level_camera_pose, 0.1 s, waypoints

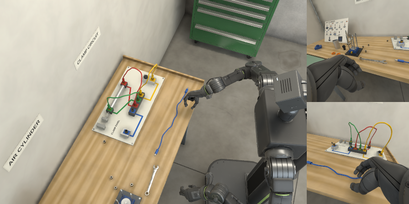R 184 1490 881, -27 84 -46, -87 0 50, 22, tips 13 22 104, 20 57 105, 5 57 105, -8 34 55, -18 33 50. L 142 1489 422, -18 85 50, 94 0 34, 22, tips 12 -22 104, 20 -57 105, 5 -57 105, -8 -34 56, -18 -32 50. Base. Camera 1600, -1 85 52, 100 1 0
R546872470473584454413500550022t500500500i500500500m500500500r500500500l500500500 L536872356482585550594500534022t500500500i500500500m500500500r500500500l500500500 B500500500

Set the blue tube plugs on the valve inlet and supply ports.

R546872470474585454413500550023i500501500 L535873355482585550594500534023 B499500502
